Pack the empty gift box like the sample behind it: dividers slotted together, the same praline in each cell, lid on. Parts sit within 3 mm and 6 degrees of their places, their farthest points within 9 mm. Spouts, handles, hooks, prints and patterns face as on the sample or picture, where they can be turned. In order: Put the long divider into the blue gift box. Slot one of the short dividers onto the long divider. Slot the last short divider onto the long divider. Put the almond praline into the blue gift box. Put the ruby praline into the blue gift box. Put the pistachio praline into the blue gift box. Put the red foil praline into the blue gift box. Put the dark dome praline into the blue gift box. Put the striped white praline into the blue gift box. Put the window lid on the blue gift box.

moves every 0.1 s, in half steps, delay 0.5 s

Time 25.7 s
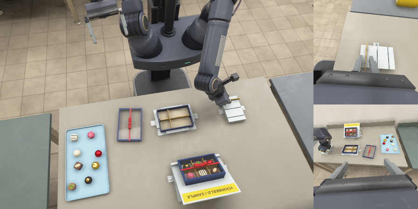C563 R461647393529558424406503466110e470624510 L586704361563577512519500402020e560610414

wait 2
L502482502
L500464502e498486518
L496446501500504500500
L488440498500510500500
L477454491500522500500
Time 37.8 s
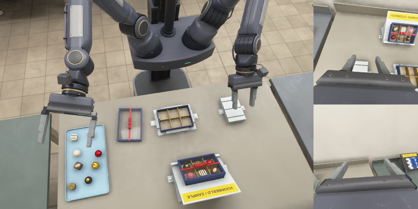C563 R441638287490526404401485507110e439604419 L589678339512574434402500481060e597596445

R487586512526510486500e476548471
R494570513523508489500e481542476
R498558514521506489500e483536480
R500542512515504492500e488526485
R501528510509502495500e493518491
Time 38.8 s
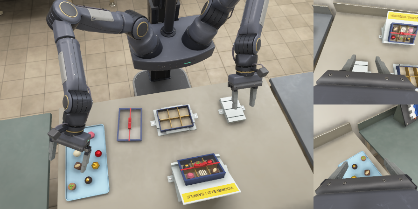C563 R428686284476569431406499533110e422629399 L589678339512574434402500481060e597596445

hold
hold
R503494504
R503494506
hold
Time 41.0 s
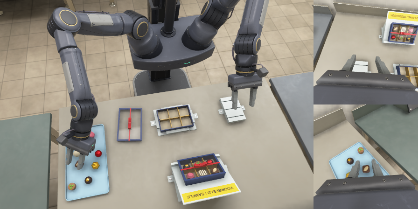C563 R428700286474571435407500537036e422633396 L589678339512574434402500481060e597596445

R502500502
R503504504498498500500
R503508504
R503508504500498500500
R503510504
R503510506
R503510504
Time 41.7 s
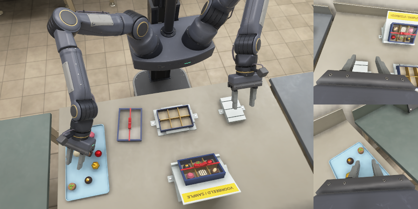C563 R428700286474571435407500537036e422633396 L589678339512574434402500481060e597596445

R501510504500498500500
R500510502
R501508504500500500497
R502504502
R502502502
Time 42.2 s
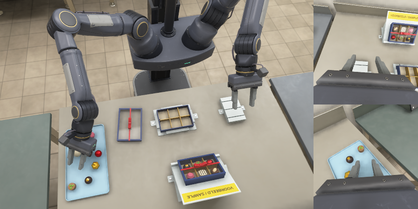C563 R429703287475571434407500536036e421634396 L589678339512574434402500481060e597596445

R500500502498500500497
hold
R500496502500500500497
hold
R502496502500500500497
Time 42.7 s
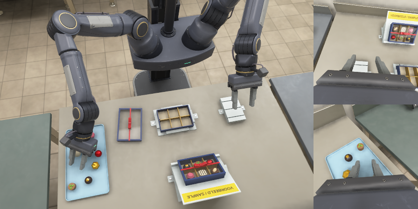C563 R429706287475571434406500535033e421635395 L589678339512574434402500481060e597596445

hold
R502498502500500500497
hold
R501498504500500500497
R501496504
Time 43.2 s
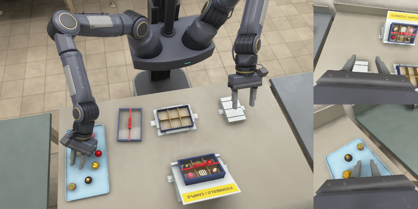C563 R429706287475571434406500535027e421636395 L589678339512574434402500481060e597596445

R500496502498500500497
R500496502498500500518
R500498502
hold
hold
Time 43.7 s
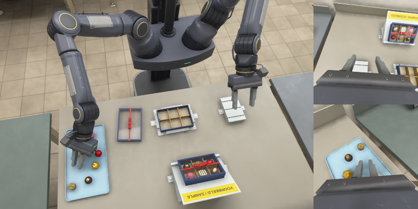C563 R429706287475571434406500535018e421636395 L589678339512574434402500481060e597596445

hold
hold
hold
hold
R503494504
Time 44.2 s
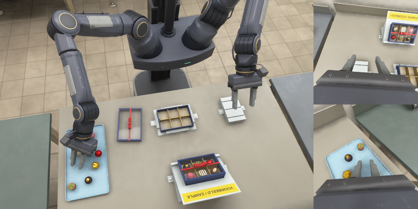C563 R429706287475570433406501535031e421636395 L589678339512574434402500481060e597596445

R503488504
R500478502
R503472506502500500500
R514468526508500499500
R522470545512498496500e499474524
R525482549514498496500e495480525
R522496544512498496500
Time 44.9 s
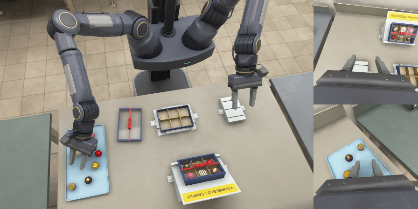C563 R429705287475570433406501535036e421635395 L589678339512574434402500481060e597596445

R516504530508500497500
R511506521506500497500
R506504511
hold
hold
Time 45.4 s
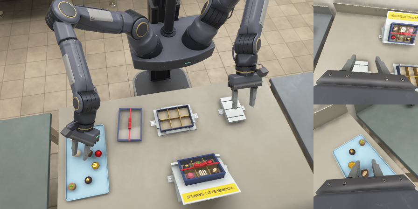C563 R433699295478577440406500534036e421629400 L589678339512574434402500481060e597596445

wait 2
R502500502
R502506502500498500500
R504508501500496500500
R504510501500496502500
R504510501500496502500
R504508501500496500500
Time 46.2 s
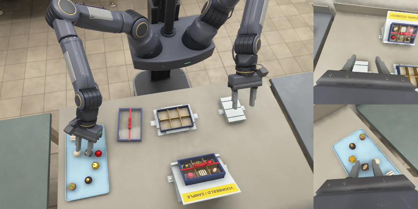C563 R435700299479579442406500534036e421628402 L589678339512574434402500481060e597596445

R503508504
R503508504498498500500
R502508502
R502508502500498500497
R502506502
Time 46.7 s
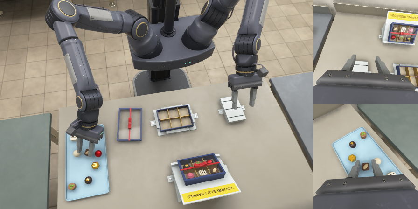C563 R436703298480579442405499531036e421629401 L589678339512574434402500481060e597596445

R500504502
R500500502500500500497
hold
R502498502500500500497
hold
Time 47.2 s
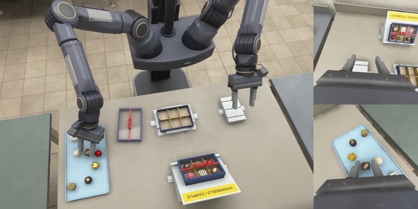C563 R436706298482579441404500529036e420630401 L589678339512574434402500481060e597596445

R500498502500500500497
hold
hold
R503494504498500500497
R503482504
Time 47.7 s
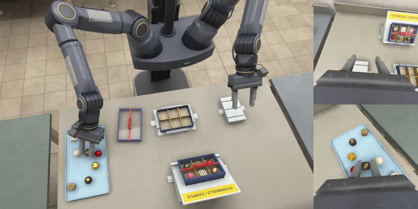C563 R436707298482579441404500529027e420631401 L589678339512574434402500481060e597596445

R502466502500500500500
R504448503
R515440508500498500500
R543448519500494500500
R571464531500490500500
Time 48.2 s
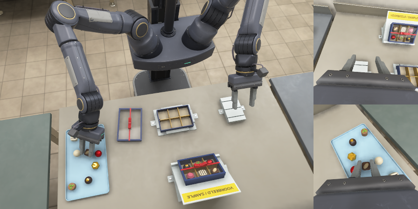C563 R436706298482579441404500529025e420630401 L589678339512574434402500481060e597596445

R590480539500488500500e517478508
R596490542500486500500e516482502
R596496542500486500500e518484496
R596496542500486500500e521486493
R598496540500486500500e523490489
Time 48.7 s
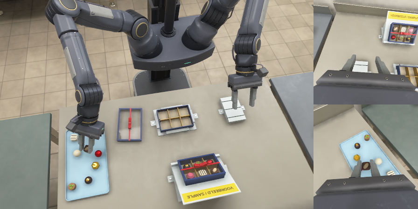C563 R440695300483579441404500527025e423624404 L589678339512574434402500481060e597596445

R600496541500486500500e522492485
R596498542500486500500e521496479
R596500542500486500500e523498475
R596500542500486500500e528502470
R596498542502486500500e530504468
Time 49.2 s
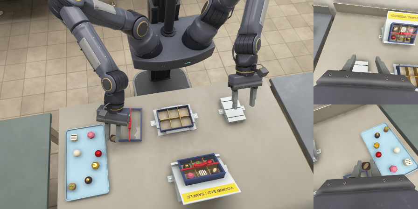C563 R466692310491579439401500515025e428619405 L589678339512574434402500481060e596596444

R596500542502486500500e533508463
R596500542500486500500e537510461
R596502542500486498500e543510458
R596502542500486498500e549512457
R592504540500486500500e553514459
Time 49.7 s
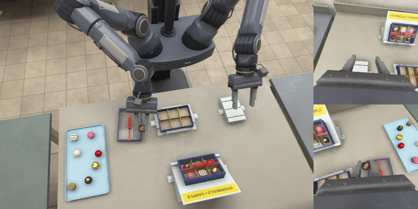C563 R493692320498579438400499502025e435617399 L589678339512574434402500481060e596596444

R586506537500488500500e553514461
R564508528500492500500e542514468
R541512519500494500500
R522516511
R511516507500498498500
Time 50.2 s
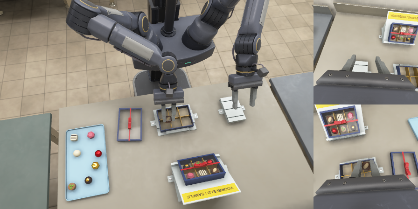C563 R520692331507579439401500489025e445619388 L589678339512574434402500481060e596596445

R503510504
hold
hold
R500498502
hold
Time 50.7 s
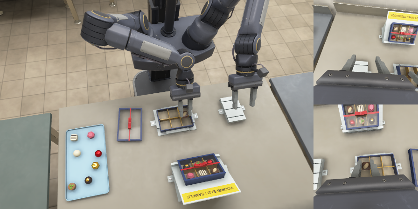C563 R535696337511579440402500481025e456623381 L589678339512574434402499481060e597596445

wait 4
R498500500
hold
hold
hold
R504506485500498502500
R508512471500496502500
R509516479500496500500
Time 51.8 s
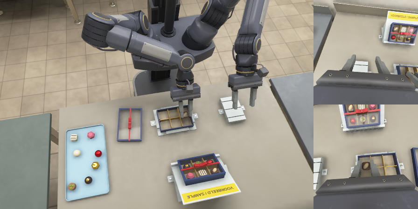C563 R536697337512579440402500481025e456623380 L589678339512574434402499481060e597596445

R505514495
R500510502
R496508503
R492504501
R490500499
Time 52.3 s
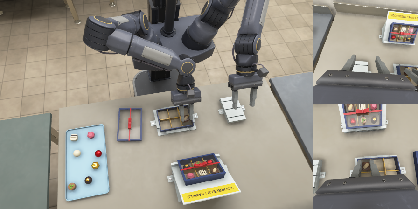C563 R537700333513579440402500479025e457626378 L589678339512574434402499481060e597596445

R490498499
R490498501
R494498501
hold
R504498503
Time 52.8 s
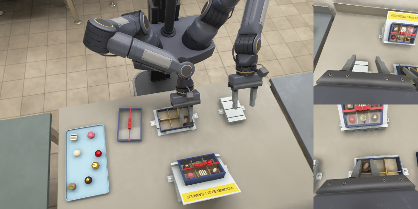C563 R536702333513579440402500479025e457627377 L589678339512574434402499481060e597596445

R513500504
R515502504
R511506505
R504510503
R500512502
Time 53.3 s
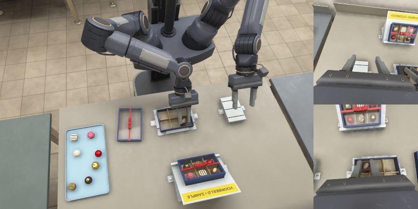C563 R535702332513579440402500479025e455626378 L589678339512574434402499481060e597596445

R500510502
R500506502500500500503
R500502502
hold
hold
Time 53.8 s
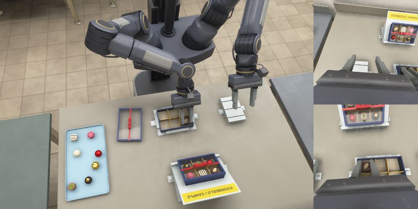C563 R537704333513579440402500479025e458627376 L589678339512574434402499481060e597596445

hold
hold
hold
R498494502
R498492502
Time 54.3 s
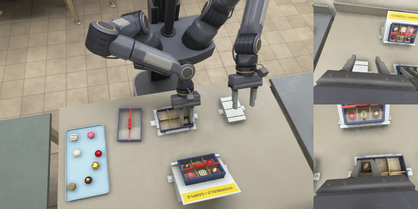C563 R537705333513579440402500479028e458628376 L589678339512574434402499481060e597596445

R498490502
R498486500e494500501
R496476501e491496505
R490466501500500500508
R463464497500502500500
R430470489500506500500
R407482484500506500500
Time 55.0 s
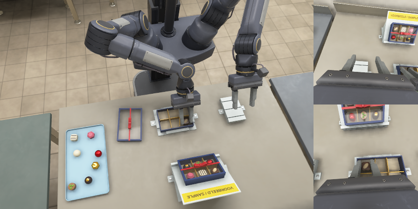C563 R537704333513579440402500479028e458628376 L589678339512574434402499481060e597596445

R393490482498508500500e429480556
R387496483500508500500e431482560
R391498484500508500500e442480564
R389496482500508500500e450480567
R393498484500508500500e460482564
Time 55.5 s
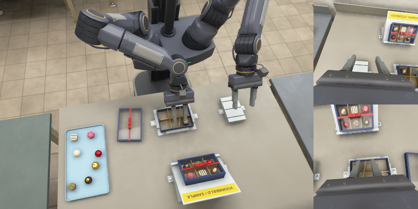C563 R527696331511579440402500481036e451623383 L589678339512574434402499481060e597596445

R391498482498508500500e468484561
R393498484498508500500e473488554
R391498484500508500500e476490550
R389500482500508500500e479496543
R389502482500508500500e479502537
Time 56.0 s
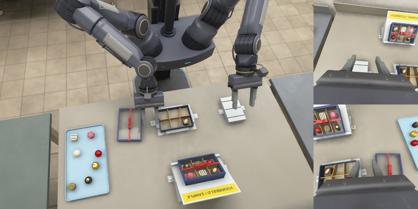C563 R496695326507579439401500488036e434617400 L589678339512574434402499481060e597596445

R389502482500508502500e476508529
R393502484500508502500e473514524
R401502485500508500500e470520518
R422506490498506500500e475520509
R447512493498504500500
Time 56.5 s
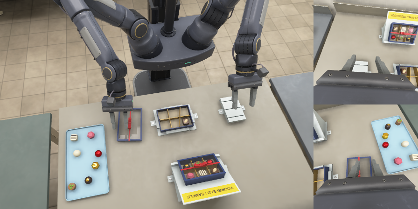C563 R463696322502579439400500497036e425614418 L589678339512574434402500481060e597596444

R473516497
R488518500500502500500
R496512503
hold
hold
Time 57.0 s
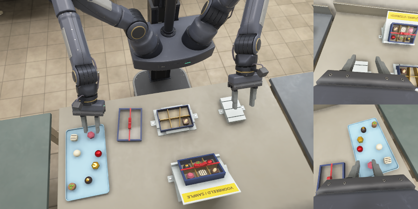C563 R440697318499579438400500502036e419618422 L589678339512574434402500481060e597596444

hold
hold
hold
hold
R502496502
hold
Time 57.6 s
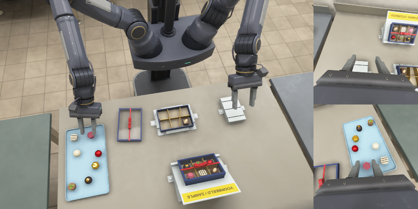C563 R437701318498579438400500503036e417620421 L589678339512574434402500481060e596596444

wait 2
R502500502
R500504502
R500508502500498500500
R500510500
R500510500
R500508500
R500508502500498502500
R500510502
R500510502
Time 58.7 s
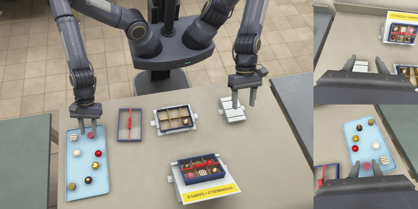C563 R437702318499579438400500503036e417620421 L589678339512574434402500481060e596596444

R500508502500500500497
R502504502
R502502502
hold
R501498504500500500497
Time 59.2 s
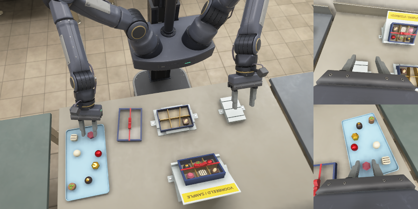C563 R437705317499579439400499502036e416622419 L589678339512574434402500481060e596596444

hold
R500498502500500500497
hold
R502498502498500500497
hold
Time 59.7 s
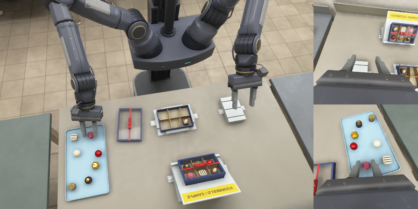C563 R437707317499579439400499501033e416623419 L589678339512574434402500481060e596596444

R500498502500500500500
hold
R500498502500500500497
R500492502
R502480502
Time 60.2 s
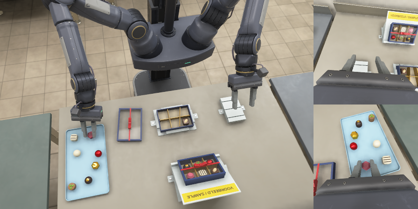C563 R437707317499579438400500502025e416623419 L589678339512574434402500481060e596596444

R503464504
R506446503
R517440506500498500500
R544450512500496500500
R571466519500494500500
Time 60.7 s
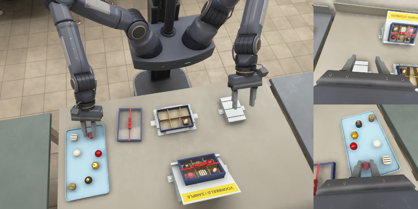C563 R437707317499579438400500501024e416623419 L589678339512574434402500481060e596596444

R592482522500494500500e529476494
R600490523500492500500e526482486
R602494525500492500500e526484482
R602496525500492500500e525488477
R600498525500492500500e522496471
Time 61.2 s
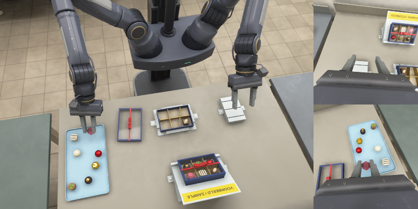C563 R441694318500579438400500500024e420617423 L589678339512574434402500481060e596596444

R598498525500492500500e518500465
R600500525500492498500e517506457
R602500525500492498500e520512451
R600502523500492500500e523516445
R598502523500492500500e526518440
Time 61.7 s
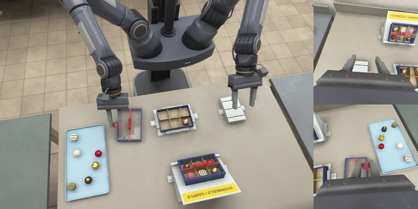C563 R470692324504579439400499493024e429611418 L589678339512574434402500481060e597596444

R594502524500492500500e532518439
R583504521500492500500e535518443
R563510516e528518454
R536516511500498500500
R519518508500498500500
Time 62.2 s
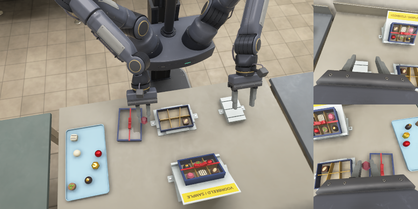C563 R495692329508579439401500486024e433613407 L589678339512574434402500481060e597596444

R509516505
R502508502
hold
R500498502
hold
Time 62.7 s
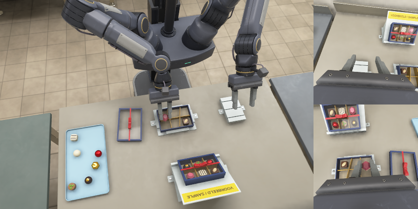C563 R515695333511579439402499481024e441618394 L589678339512574434402500481060e596596445

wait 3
R498498502
hold
hold
R500508484
R500514468
R499516476
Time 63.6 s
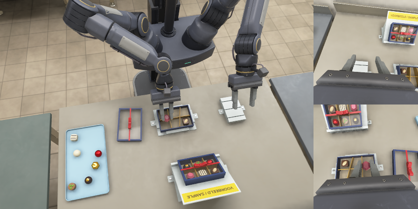C563 R516697334512579440402500480024e442619392 L589678339512574434402500481060e597596445

R497514494
R498510502
R503508504
R508504503
R511500505
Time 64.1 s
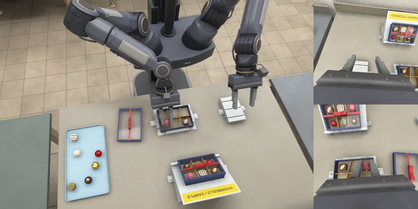C563 R516699329512579440402500480024e442621390 L589678339512574434402500481060e597596445

R511498505
R509498505
R506498503
hold
R494498501
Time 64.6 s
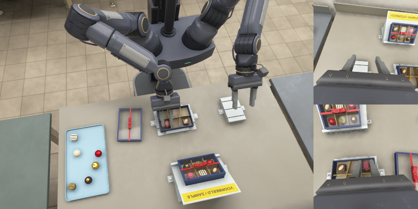C563 R517702329512579440402500480024e442623387 L589678339512574434402500481060e597596445

R486500498
R484502498
R490506499
R494510501
R498514502
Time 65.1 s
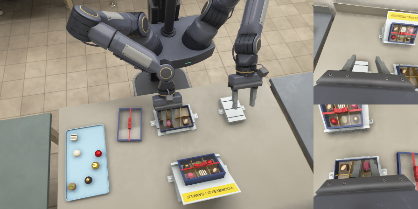C563 R518702329512579440402500480024e444623386 L589678339512574434402500481060e597596445

R500510502
R500506502500500500503
hold
R500500502
hold
